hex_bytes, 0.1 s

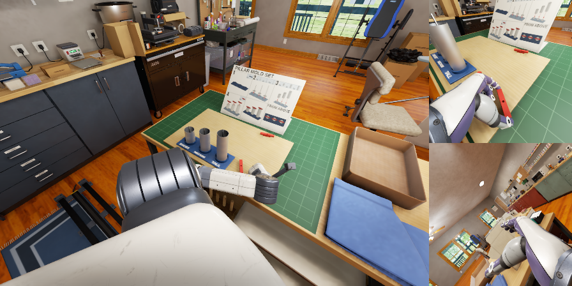R 550 310 -271, 21 -3 98, 96 -18 -21, 96, tips 15 -12 123, 21 106 124, 4 106 125, -13 107 122, -28 104 102. L 219 595 408, 51 83 23, 42 0 -91, 50, tips 15 -1 125, 15 -88 126, 6 -44 72, -10 -40 64, -21 -39 58. Base. Head 65 44. Camera 627, 0 69 72, 100 0 0

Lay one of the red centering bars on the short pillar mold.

8008008008008008000008008008008008008008008008008008008008008008008547CD75780F7FF7E9A438008008008008008007FE8007EF8008007F2800800800800800800800800
